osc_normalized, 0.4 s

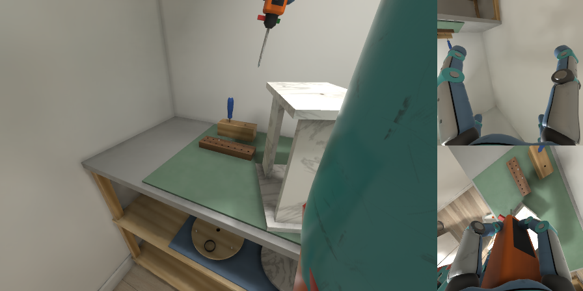R 296 -532 505, 17 4 -99, -90 -40 -17, 35, tips 0 -23 122, 26 0 122, 0 26 123, -22 0 122. L 399 352 233, 74 -67 -2, 49 57 -66, 126, tips 0 86 115, 86 0 115, 0 -86 115, -86 0 115. Base. Head -55 30. Camera 127 -74 401, 50 -71 -50, -82 -58 0

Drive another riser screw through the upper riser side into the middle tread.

[0.569, -0.134, -0.058, 0.171, -0.224, -0.325, 0.67, 0.000, 0.000, 0.000, 0.000, 0.000, 0.000, 0.000, 0.000, 0.000, 0.000, 0.000, 0.000, 0.000, 0.000, 0.000, 0.000, 0.000, 0.000, -1.00, 0.000, 0.000, 0.000, 0.000, 0.000, 0.000, 0.000, 0.000, 0.000, 0.000, 0.000, 0.000, 0.000, 0.000, 0.000, 0.000, 0.000]
